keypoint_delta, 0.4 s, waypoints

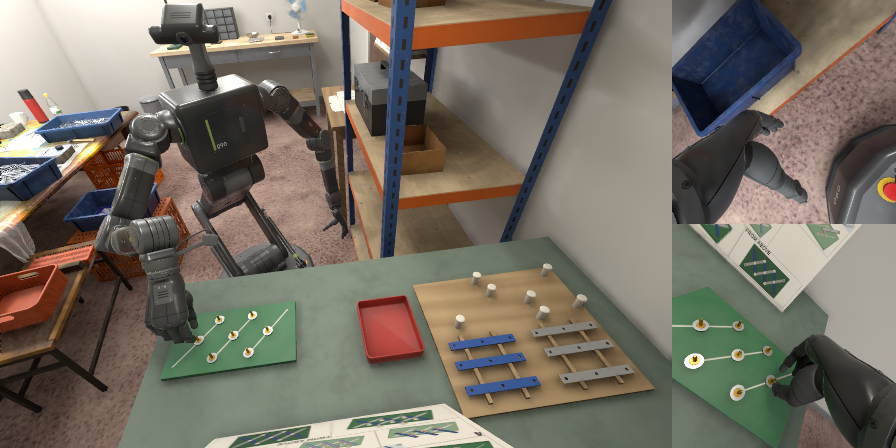R -345 576 349, 0 100 1, 24 1 -97, 9, tips 15 30 125, 15 63 125, 7 44 74, -10 40 66, -21 39 59. L -83 1125 1253, -53 84 -12, -84 -54 1, 96, tips 15 12 123, 21 -106 124, 4 -106 125, -13 -107 122, -28 -104 102. Base. Camera 1472, -4 65 76, 100 6 0

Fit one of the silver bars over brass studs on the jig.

R500475500498499505501499496t499499500i500500500m500500499r500500500l500500500 L500500500 B500500500
